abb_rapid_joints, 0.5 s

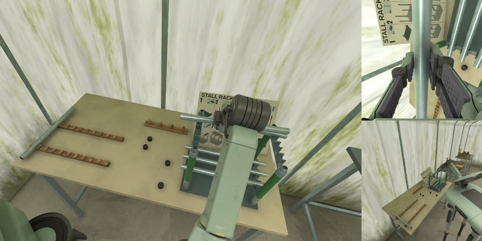R joints 61 107 -47 75 -74 93 82, 790 -116 365, 54 38 -75, -61 -44 -66, 21. Torso joints 569. Base. Camera 348 -272 781, 57 43 -70, 67 -74 9
MoveAbsJ [61.0,106.7,-47.5,75.2,-73.8,93.4,82.0], vmax, fine, tool0;
g_MoveTo 20.6;
Set_torso [568.7];
Set_base [0.0,0.0,0.0];

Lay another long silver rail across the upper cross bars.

MoveAbsJ [61.9,105.2,-49.9,75.9,-77.7,89.5,84.4], vmax, fine, tool0;
g_MoveTo 0.0;
Set_base [0.1,0.1,0.0];
